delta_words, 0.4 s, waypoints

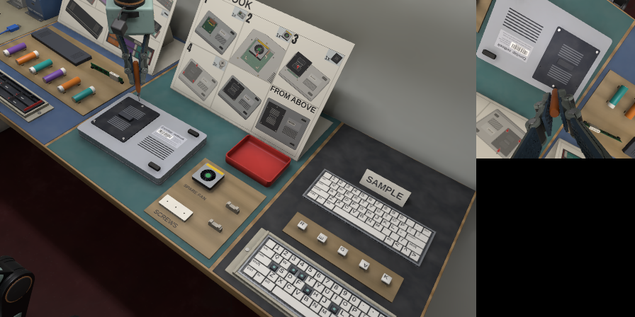R -186 612 824, 0 100 -2, -99 0 -17, 11. Base. Camera 739, 7 73 68, 100 -9 0

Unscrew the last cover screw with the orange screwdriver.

R right 7 down 13 away 4 cw 28 tipright 1 close 5 B500500500
